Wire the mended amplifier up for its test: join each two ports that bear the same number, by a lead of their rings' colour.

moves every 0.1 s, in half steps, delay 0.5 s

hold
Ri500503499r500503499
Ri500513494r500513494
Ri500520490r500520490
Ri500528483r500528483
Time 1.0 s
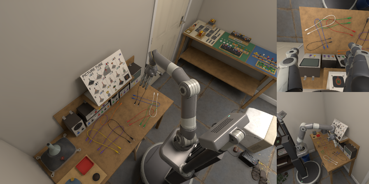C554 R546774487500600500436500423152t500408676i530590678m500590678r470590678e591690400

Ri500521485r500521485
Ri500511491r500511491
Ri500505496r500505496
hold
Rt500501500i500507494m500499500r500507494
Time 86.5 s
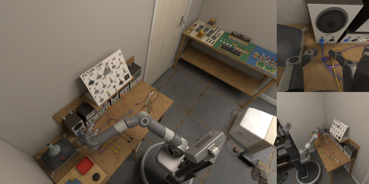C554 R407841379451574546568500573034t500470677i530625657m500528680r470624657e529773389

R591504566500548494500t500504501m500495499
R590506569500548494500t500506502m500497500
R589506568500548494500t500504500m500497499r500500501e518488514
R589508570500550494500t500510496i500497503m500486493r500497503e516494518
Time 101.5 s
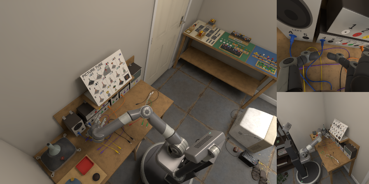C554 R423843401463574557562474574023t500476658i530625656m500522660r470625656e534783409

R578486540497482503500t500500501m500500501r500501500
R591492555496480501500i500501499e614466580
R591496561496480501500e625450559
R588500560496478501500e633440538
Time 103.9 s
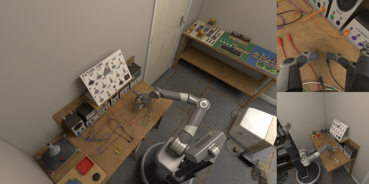C554 R521844469434575503490487599020t500477658i530623659m500520660r470625657e656784430

Re496494501
R499502499
hold
hold
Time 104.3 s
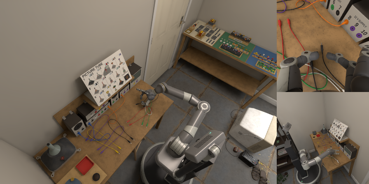C554 R533848479434575494478489597020t500477658i530623659m500520660r470625657e662797431

R497504500
R492510500
R485520498500502500500
R478528496500504500500
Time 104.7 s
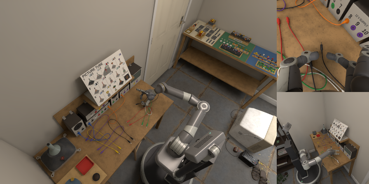C554 R533849479435576494478489597020t500477658i530623659m500520660r470625657e662797432

R472536496
R472542496500502500500
R479544498500502500500e492520512
R490538498500502500500e495522510
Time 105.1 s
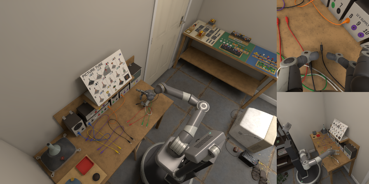C554 R531850479435576494478489597020t500477658i530623659m500520660r470625657e661797432

R496528498
R499516499
R500508500
Rt500499500
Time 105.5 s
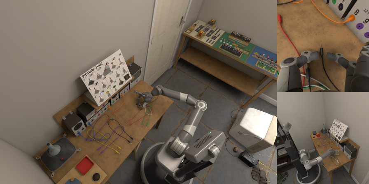C554 R526859478435576495480489597020t500477658i530623659m500520660r470625657e658799435

hold
Rt500499501
Rt500503501i500502498m500496500
Rt500504501m500495500
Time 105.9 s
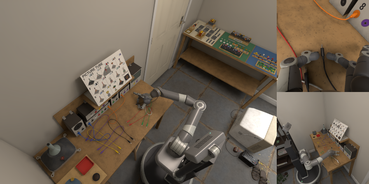C554 R525863478435576495481489598019t500478657i530623659m500520660r470625657e657802436

Rm500495500
Rt500503501m500495500
Rt500503501m500495500
Rt500503501m500495500
Rt500503501m500495500
Rt500502499m500494497r500499501
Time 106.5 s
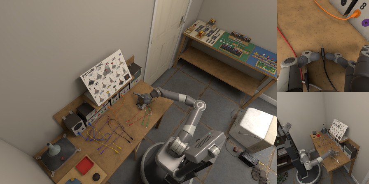C554 R525864478435576495481489598013t500480657i530622660m500517660r470625657e657802437

Rt500510494i500499500m500481487r500495504
Rt500518487i500496503m500471476r500493506
Rt500521486i500493506m500468474r500493506
Rt500523485i500494504m500466473r500492506
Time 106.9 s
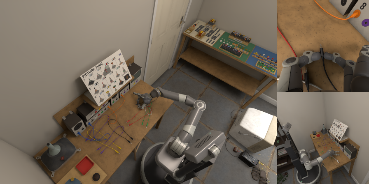C554 R525864478435576495481489598006t500483657i530622660m500512661r470625657e657802436

Ri500495503
Ri500496503r500492506
Ri500492505m500466472r500492506
Ri500507494r500506495
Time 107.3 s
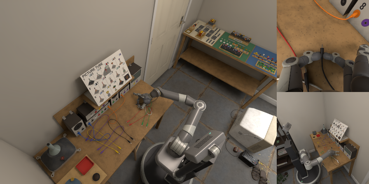C554 R525864478435576496481489598004t500483657i530616665m500511660r470623659e657802436

Ri500513490r500511490
Ri500517487r500512488
Ri500512490r500507493
Rr500499501
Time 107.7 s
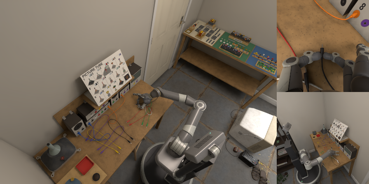C554 R525863478435576497481488597004t500483658i530610669m500511661r470620661e657801436

Rr500496504
hold
hold
hold
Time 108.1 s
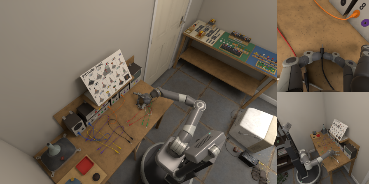C554 R525864478435576496481489598004t500484658i530622660m500511661r470630651e657802436

hold
R501500501
R503492503
R505474506500502503500
R510454507500504503500
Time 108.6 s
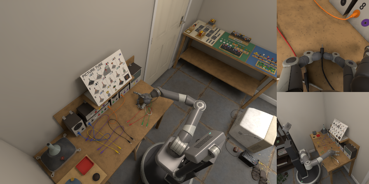C554 R525864478435576496481489598004t500484658i530626656m500511661r470627655e657802436

R512438510500506506500
R511426512500508508500e518488484
R514412515500512511500e522488480
R515402516499514514500e524482476
R515396516499514514500e521480475
